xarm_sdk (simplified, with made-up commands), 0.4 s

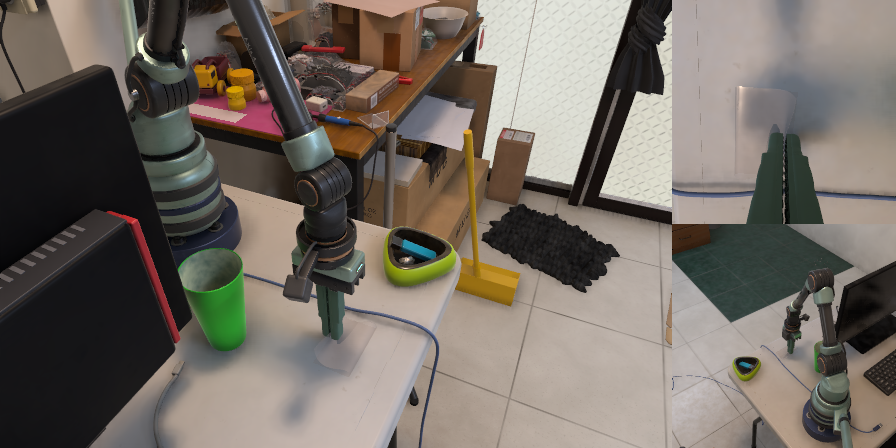R 167 -305 29, 0 0 -100, -70 71 0, 2. Camera 54 -721 541, 23 76 -61, 95 -31 -4
arm.set_servo_cartesian([166.9, -305.0, 28.9, -179.8, -0.1, -135.2])
arm.set_gripper_position(17)

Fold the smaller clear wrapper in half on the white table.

arm.set_servo_cartesian([164.2, -302.6, 23.9, -179.6, -0.1, -135.2])
arm.set_gripper_position(272)
